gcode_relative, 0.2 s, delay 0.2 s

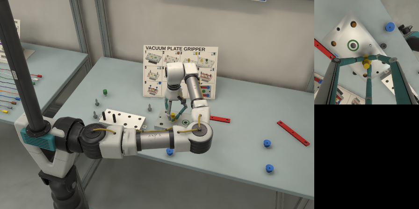R 471 -390 103, -1 0 -100, -34 94 0, 19, tips 0 -16 198, 14 2 198, -9 16 198. Base. Camera -611 -688 1246, 69 24 -68, 31 -95 -2

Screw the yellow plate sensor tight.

G91 G1 X0.0 Y0.0 Z0.0 A0.0 B0.0 C0.0 S14.6
M100 (index) 0.6 1.7 0.4
